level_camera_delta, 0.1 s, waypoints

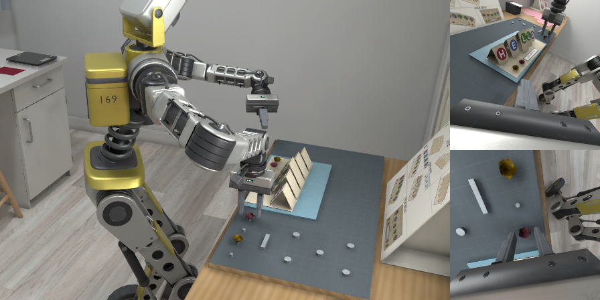R 93 770 1202, -1 100 0, -95 -1 31, 37. L 159 708 1653, 7 47 -88, -100 0 -8, 0. Base. Camera 817, 1 44 90, 100 -3 0

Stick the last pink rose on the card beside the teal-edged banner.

R500506500500499500500 L500500500500500500500 B500500500
